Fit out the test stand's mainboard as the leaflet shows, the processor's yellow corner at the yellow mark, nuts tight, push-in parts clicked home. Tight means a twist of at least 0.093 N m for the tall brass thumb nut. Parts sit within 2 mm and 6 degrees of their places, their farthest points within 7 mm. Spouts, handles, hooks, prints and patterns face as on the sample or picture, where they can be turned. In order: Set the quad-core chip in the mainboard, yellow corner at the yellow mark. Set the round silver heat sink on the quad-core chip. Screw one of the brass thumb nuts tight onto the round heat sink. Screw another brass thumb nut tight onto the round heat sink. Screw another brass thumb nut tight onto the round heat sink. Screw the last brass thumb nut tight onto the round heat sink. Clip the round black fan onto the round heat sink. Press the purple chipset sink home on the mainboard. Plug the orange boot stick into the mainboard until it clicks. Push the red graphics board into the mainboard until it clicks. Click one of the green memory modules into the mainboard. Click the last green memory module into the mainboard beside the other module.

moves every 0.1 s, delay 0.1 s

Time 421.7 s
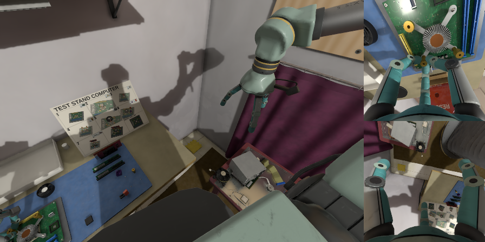C545 R553581345500600500410500456142t500418647i571541647m429541647e606501303 L353652269500600500581500441009t500511646i510490646m488496646e359569203

L501500500
hold
L501500500500503500500t500489494i486514490m519503490
L502500501500511500500t500488493i485515489
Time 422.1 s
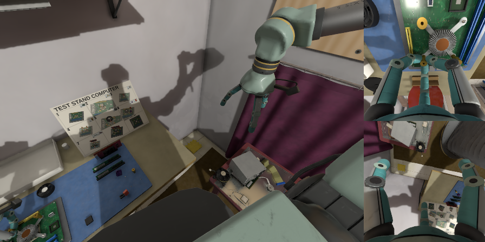C545 R553581345500600500410500456142t500418647i571541647m429541647e606501304 L353652269500600500594500466009t500512646i512493646m489495646e359570203

L502500501501518500500
L501500501501522500500m520503489
L501500501501521500500
L501500501500514500500
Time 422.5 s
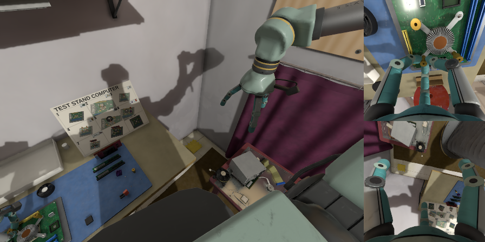C545 R553581345500600500410500456142t500418647i571541647m429541647e606501304 L353652269500600500587500451008t500511645i511492646m489496646e359570203

Lt499489494i487517489m522501489
hold
Li488518489m522499489
hold
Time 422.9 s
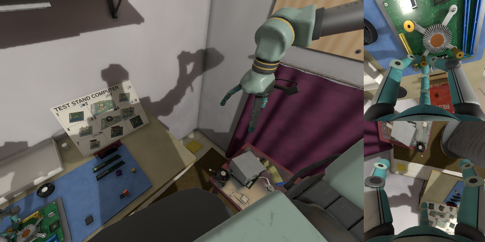C545 R553581345500600500410500456142t500418647i571541647m429541647e606501304 L353652269500600500581500441009t500511645i511492646m488496646e359570203

Lt499490495i489515491m519500491
L502500500500497500500t500496498i495506497m508501497
L502499500500493500500t500501500i501500500m499500500
L502499500500492500500t500502500i502499500m499499500
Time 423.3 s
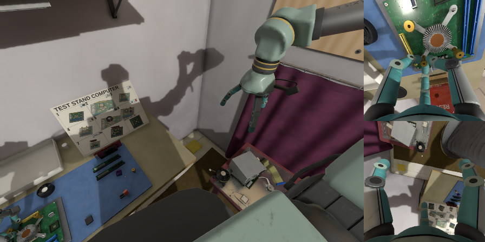C545 R553581345500600500410500456142t500418647i571541647m429541647e606501304 L353652269500600500581500442009t500512646i511491646m488496646e359570203

Lt500503500i503499500m498498500
L501497500t500504500i504499500m498497500
L500493499t500503500i503499500m499498499
L500485499
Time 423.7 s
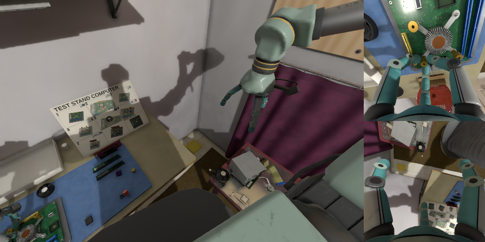C545 R553581345500600500410500456142t500418647i571541647m429541647e606501303 L354651269500600500585500448016t500515646i513490646m484495647e359570203

L500480499
L500482499t500501500i501500500m499498500
Lt500502500
L501497499i501501500m499498500
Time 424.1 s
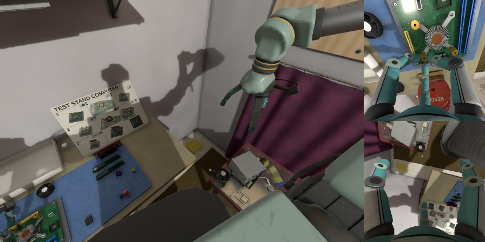C545 R553581345500600500410500456142t500418647i571541647m429541647e606501303 L353646270500600500585500448019t500517646i515489646m484493646e358567202

Lt500501501m500498501
Lt500501501
Li501500500
L503499501500498500500t500501500m500499500
L510496505500493500500
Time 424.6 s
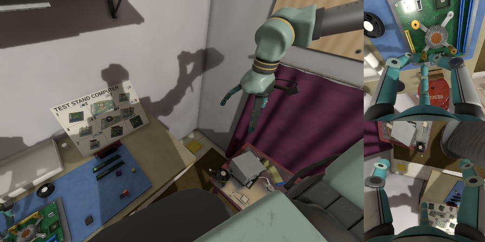C545 R553581345500600500410500456142t500418647i571541647m429541647e606501303 L353645269500600500585500448022t500519647i516490646m483490647e358567202

L520494512501486500500i501500500
L532495520501478500500
L542498527500472500500
L550500532500467500500
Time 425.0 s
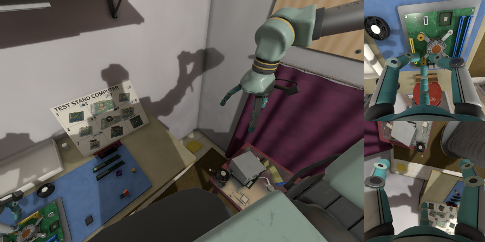C545 R553581345500600500410500456142t500418647i571541647m429541647e606501304 L360643274500600501593500464023t500520647i517490646m483490647e358568204

L554500536500464500500
L556500536500462500500
L556501536500462500500
L556501536500462500500
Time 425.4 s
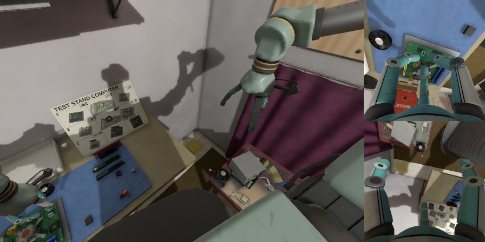C545 R553581345500600500410500456142t500418647i571541647m429541647e606501303 L379643287500600500600500506024t500520647i517490646m483490647e359573217

L556501536500462500500
L556500536500462500500
L556500536501462500500
L555500536501462500500
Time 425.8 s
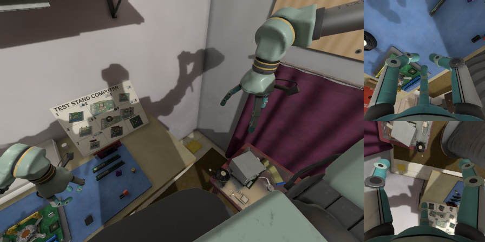C545 R553581345500600500410500456142t500418647i571541647m429541647e606501303 L395643298500600500590500543024t500520647i517490646m483490647e364581235

L555501536501462500500e529510554
L555501536500462500500e531504555
L555500536500462500500e532496555
L556501536500462500500e535494554
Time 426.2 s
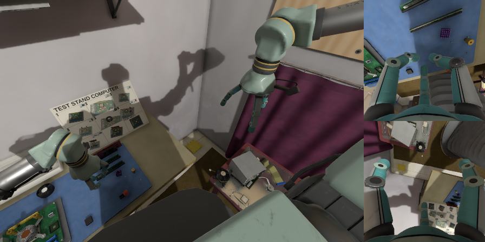C545 R553581345500600500410500456142t500418647i571541647m429541647e606501303 L417643312500600500558500582024t500520647i517490646m483490647e374586253

L554501535501463500500e538495550
L550504532501465500500e538496544
L543508527501469500500e535497536
L530514519501475499500e527500525
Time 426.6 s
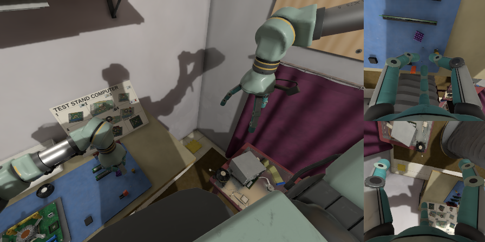C545 R553581345500600500410500456142t500418647i571541647m429541647e606501303 L435643324499600500518500598024t500520647i517490646m483490647e386585270

L518516511500482499500
L508512504
L503506500500496500500
hold
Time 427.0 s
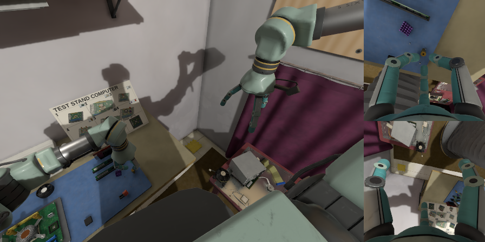C545 R553581345500600500410500456142t500418647i571541647m429541647e606501303 L441648329500600500498500600024t500520647i517490646m483490647e394586277

hold
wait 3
L498500499
hold
hold
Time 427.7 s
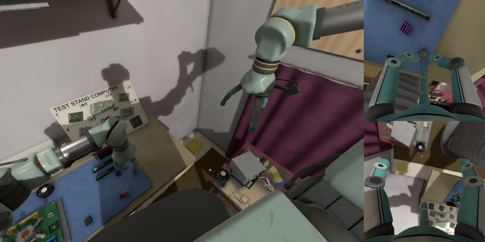C545 R553581345500600500410500456142t500418647i571541647m429541647e606501303 L441648329500600500498500600024t500520647i517490646m483490647e394586277

hold
L500509497
L501517496e502505499
L501524496e503505500
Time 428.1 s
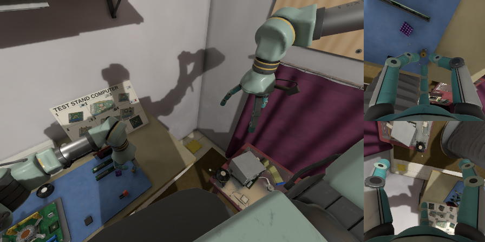C545 R553581345500600500410500456142t500418647i571541647m429541647e606501303 L441649329500600500498500600024t500520647i517490646m483490647e394586277

L500524498
L500522498
L500517499
L500510499
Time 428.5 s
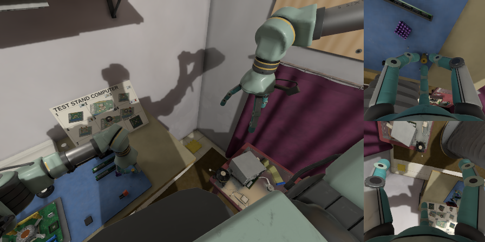C545 R553581345500600500410500456142t500418647i571541647m429541647e606501303 L441657328500600500498500600024t500520647i517490646m483490647e395589276

hold
hold
hold
Lt500496500i497502500m504503500
Lt500495500i496502500
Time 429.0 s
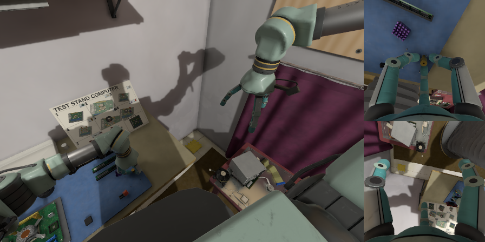C545 R553581345500600500410500456142t500418647i571541647m429541647e606501303 L441658328500600500498500600023t500520647i517490646m483490647e396590276

Lt500495500i496502500m505503500
Lt500496500i496502500m504502500
Lt500498499i498501499m503502498
Lt500496498i494503497m506504496
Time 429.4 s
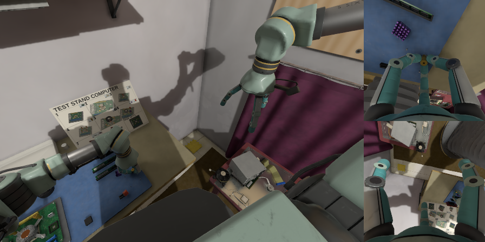C545 R553581345500600500410500456142t500418647i571541647m429541647e606501303 L441658328500600500498500600013t500514647i513492647m488493647e396590276

Lt500493496i490506494m511506494
Lt500492496i489506494m511506494
hold
hold
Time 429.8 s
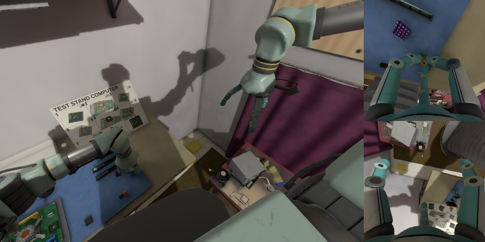C545 R553581345500600500410500456142t500418647i571541647m429541647e606501303 L441658328500600500498500600010t500513646i512493646m489494646e395590276

L499495499
L499489499
L499480499
L500474498
L499465497500496500500
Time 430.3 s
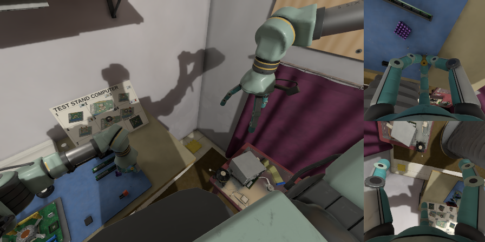C545 R553581345500600500410500456142t500418647i571541647m429541647e606501303 L441655328500600500498500600010t500513646i512493646m489494646e395588276

L496461495500489500500
L485465485500474500500
L474475474500460500500
L463488464500448500500
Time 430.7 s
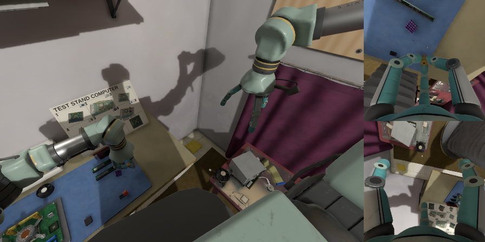C545 R553581345500600500410500456142t500418647i571541647m429541647e606501303 L440642327500600500486500599010t500513646i512493646m489494646e391581276

L457495458500441500500e464506457
L455499456500438500500e464507452
L455500455500437500500e465502450
L455501456500437500500e468503447
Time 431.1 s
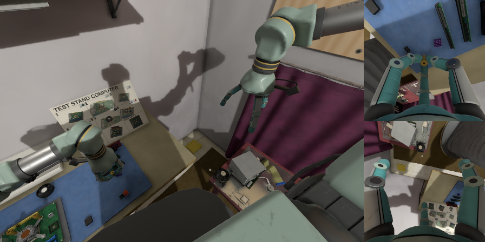C545 R553581345500600500410500456142t500418647i571541647m429541647e606501303 L426639314500600500428500569010t500513646i512493646m489494646e379583262

L455501456500438500500
L455501456500438500500
L455501455500437500500
L454501455500437500500
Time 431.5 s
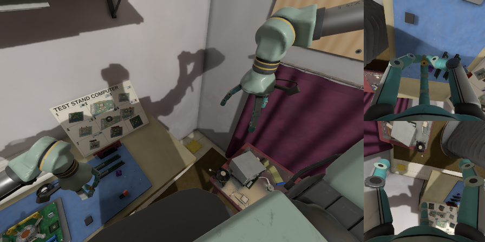C545 R553581345500600500410500456142t500418647i571541647m429541647e606501303 L411639299500600500400500502010t500513646i512493646m489494646e369586243

L454501455500437500500
L455501455500438500500
L455502456500438500500
L456503456500438500500
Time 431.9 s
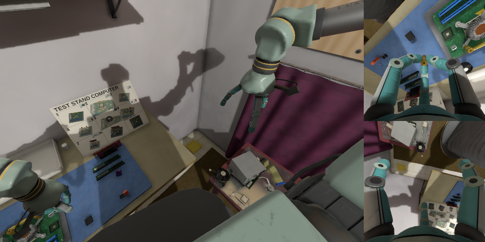C545 R553581345500600500410500456142t500418647i571541647m429541647e606501303 L396639284500600501425500433010t500513646i512493646m489494646e364587221

L458506459500440500500t500492496i490506494m509506495
L466513467500449500500
L476520476500460500500
L488523487499475500500e506511485
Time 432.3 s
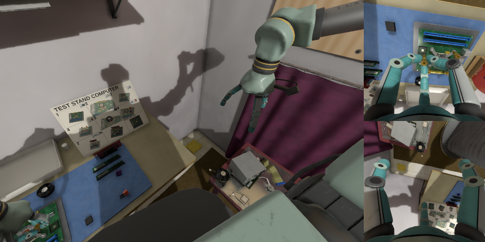C545 R553581345500600500410500456142t500418647i571541647m429541647e606501304 L381641270500600501486501401010t500513646i512494645m489494646e363586202

L495521494
L500514499
hold
L501503499
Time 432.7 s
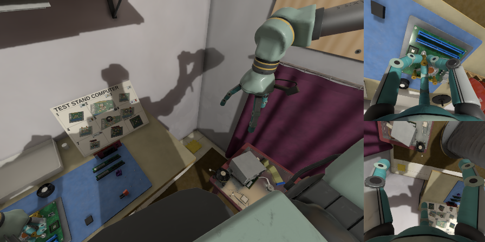C545 R553581345500600500410500456142t500418647i571541647m429541647e606501304 L378648267500600500508500400010t500513646i512494645m489494646e366590198

hold
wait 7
L501501500
L500503500
L500505500
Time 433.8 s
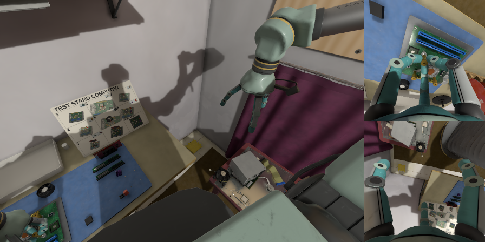C545 R553581345500600500410500456142t500418647i571541647m429541647e606501304 L378648267500600500508500400010t500513646i512494645m489494646e366590198

L500507500
L501508499
L501508499501500500500
L501508499
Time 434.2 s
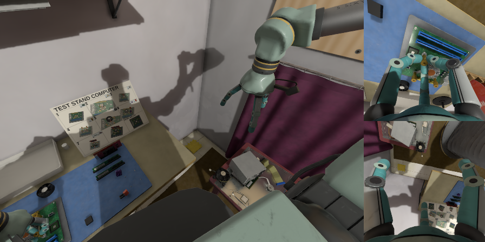C545 R553581345500600500410500456142t500418647i571541647m429541647e606501304 L378650268500600500508500400010t500513646i512494645m489494646e366591198

hold
L501504499
L501500499
hold
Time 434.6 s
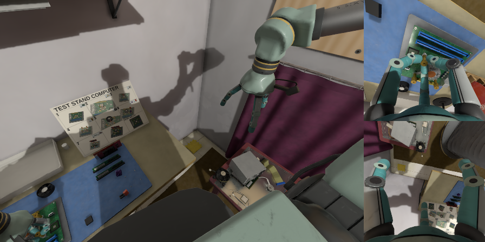C545 R553581345500600500410500456142t500418647i571541647m429541647e606501304 L378651268500600501508501400010t500513645i512494645m489494646e366592198

hold
hold
hold
hold
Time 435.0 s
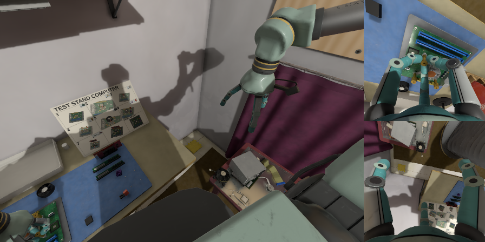C545 R553581345500600500410500456142t500418647i571541647m429541647e606501304 L378651268500600500508500400010t500513645i512494645m489494646e367592198

L501501499500514500500t500491495i490507494m511506494
L501502499500529500500t500490495i489507494m512506494
L501502499500548500500m512506493
L501501499500562501500
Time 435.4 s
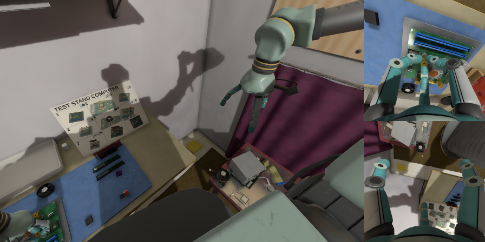C545 R553581345500600500410500456142t500418647i571541647m429541647e606501304 L378651268500600500488500401009t500512645i512493645m489494646e366591198

L501501499500570501500
L501501499500574500500
L501501499500574500500
L501501499500575500500
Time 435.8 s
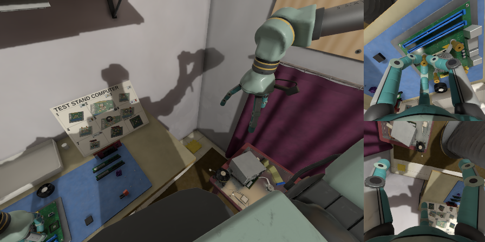C545 R553581345500600500410500456142t500418647i571541647m429541647e606501303 L378651268500600500419500441009t500512645i512493645m489494646e364586199

L501501499500575500500
L501501499500575500500
L501501499500574501500
L501501499500574501500
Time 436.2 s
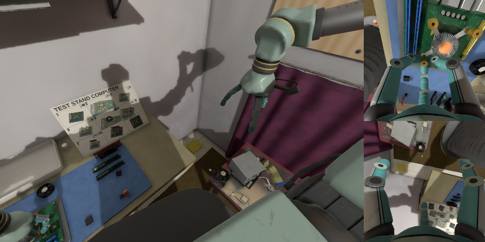C545 R553581345500600500410500456142t500418647i571541647m429541647e606501303 L378651268500600500403500525009t500512645i512493645m489494646e362581200

L501501499500575501500
L500501499500575500500
L500501499500575500500
L500501499500575500500
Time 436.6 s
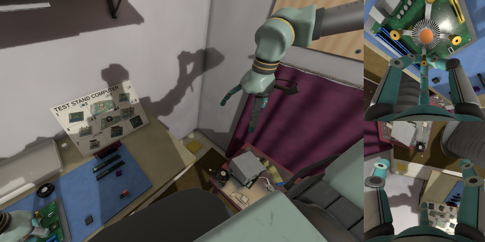C545 R553581345500600500410500456142t500418647i571541647m429541647e606501303 L378651268500600500449500586009t500512645i512493645m489494645e361578201

L500501499500575500500
L500501499500575500500
L500501499500574501500i488508493
L501501499500574501500
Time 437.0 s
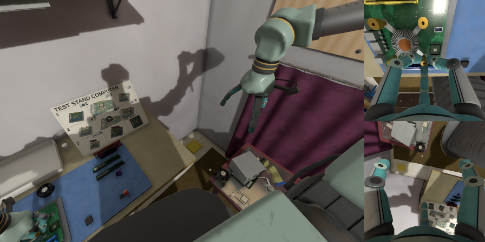C545 R553581345500600500410500456142t500418647i571541647m429541647e606501304 L378651268500600500544500590009t500512645i512493645m489494646e360575202

L501501499500575500500
L500501499500575500500
L500501499500575500500
L500501499500575500500
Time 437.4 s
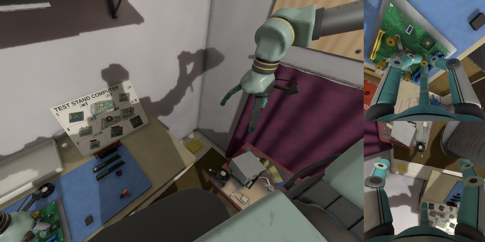C545 R553581345500600500410500456142t500418647i571541647m429541647e606501304 L378651268500600500597500522009t500512645i512493645m489494646e359572203

L501501499500575500500
L501501500500575500500
L501501500500575500500
L501501500500571500500t500490495e498490507
